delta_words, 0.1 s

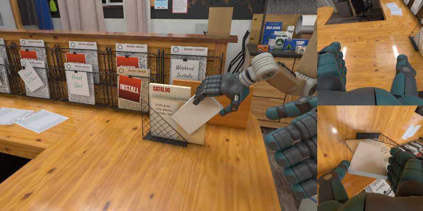R 227 378 859, -52 71 47, -80 -60 2, 116, tips 0 -75 180, 43 67 184, 14 67 184, -14 67 184, -43 67 184. L 225 204 330, -78 57 25, 33 5 94, 156, tips 0 97 180, 43 -93 183, 14 -93 183, -14 -93 183, -43 -93 183. Camera 653, 0 41 91, 100 0 0

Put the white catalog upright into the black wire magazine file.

R left 11 up 2 away 13 tipnear 4 ccw 3 tipright 2 close 15t500519502i500492501m500492500r500492500l500492500 L right 1 up 1 away 1 tipaway 0
